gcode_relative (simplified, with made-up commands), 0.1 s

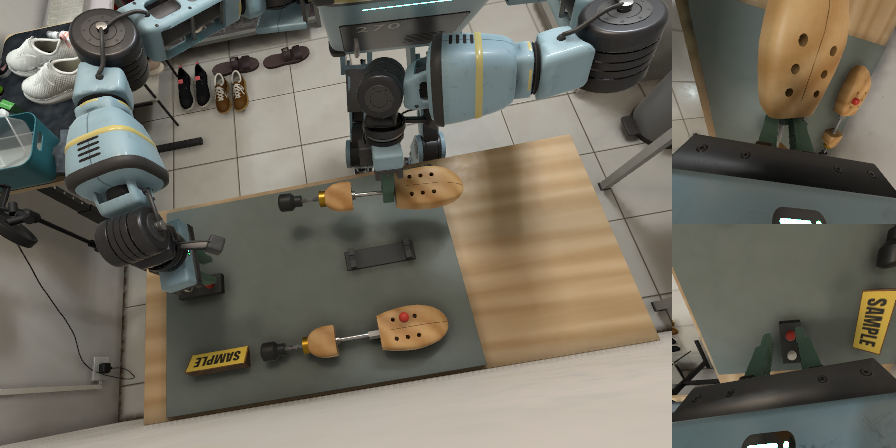R 603 -410 94, -1 8 -100, 97 25 1, 32. L 477 -62 104, 42 2 -91, 91 2 42, 15. Base. Camera 793 -101 787, -35 -8 -93, 4 99 -10

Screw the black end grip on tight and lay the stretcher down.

T1 G91 G1 X1.5 Y-4.5 Z-8.8 A-1.2 B0.2 C2.4 S31.6
T2 G91 G1 X1.1 Y-10.3 Z-10.1 A0.0 B0.0 C0.0 S0.0
